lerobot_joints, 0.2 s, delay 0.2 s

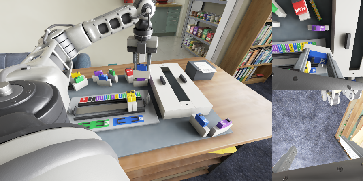R joints 10 121 17 112 -50 101 -153, 298 -358 300, 0 0 -100, 0 100 0, 110. L joints 83 71 -66 97 -90 107 66, 422 396 155, 0 0 -100, 64 -77 0, 42. Torso joints 378. Base. Head 49 40. Camera 96 64 411, 51 58 -64, 75 -66 0
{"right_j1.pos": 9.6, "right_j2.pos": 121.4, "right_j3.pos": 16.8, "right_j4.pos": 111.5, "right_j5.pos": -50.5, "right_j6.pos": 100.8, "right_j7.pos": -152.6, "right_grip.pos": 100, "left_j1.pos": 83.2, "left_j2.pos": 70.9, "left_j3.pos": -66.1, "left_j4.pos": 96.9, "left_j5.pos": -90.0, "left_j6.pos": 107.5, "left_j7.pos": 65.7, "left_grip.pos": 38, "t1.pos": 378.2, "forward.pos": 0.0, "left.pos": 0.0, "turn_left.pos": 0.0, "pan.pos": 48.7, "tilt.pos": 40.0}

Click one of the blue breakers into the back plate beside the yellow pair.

{"right_j1.pos": 9.7, "right_j2.pos": 121.4, "right_j3.pos": 16.8, "right_j4.pos": 111.5, "right_j5.pos": -50.5, "right_j6.pos": 100.8, "right_j7.pos": -152.6, "right_grip.pos": 100, "left_j1.pos": 82.6, "left_j2.pos": 72.5, "left_j3.pos": -65.0, "left_j4.pos": 102.8, "left_j5.pos": -88.1, "left_j6.pos": 107.8, "left_j7.pos": 52.7, "left_grip.pos": 26, "t1.pos": 378.2, "forward.pos": 0.1, "left.pos": 0.0, "turn_left.pos": 0.0, "pan.pos": 48.6, "tilt.pos": 40.0}
